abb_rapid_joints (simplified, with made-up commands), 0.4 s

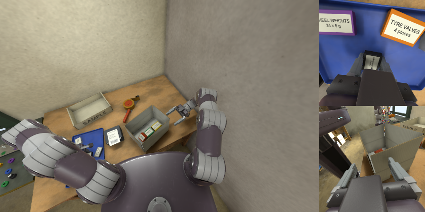R joints 20 67 22 63 -136 -94 22, 408 -152 167, -39 88 -28, 92 40 -4, 94. L joints 56 52 31 88 0 9 41, 264 487 17, -1 -1 -100, 99 11 -1, 48. Torso joints 791. Base. Camera 16 -9 868, 59 -8 -80, -13 -99 0
T_ROB_R: MoveAbsJ [20.2,66.7,22.5,63.1,-136.5,-93.6,22.1], v10, fine, tool0;
T_ROB_R: g_MoveTo 94.0;
T_ROB_L: MoveAbsJ [55.7,52.3,31.4,87.7,-0.3,9.1,41.1], v10, fine, tool0;
T_ROB_L: g_MoveTo 47.9;
Set_torso [790.5];
Set_base [0.0,0.0,0.0];

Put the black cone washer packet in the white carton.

T_ROB_L: MoveAbsJ [56.0,51.3,33.3,86.6,2.1,9.2,38.5], v20, fine, tool0;
T_ROB_L: g_MoveTo 44.4;
Set_base [0.1,-0.2,0.0];
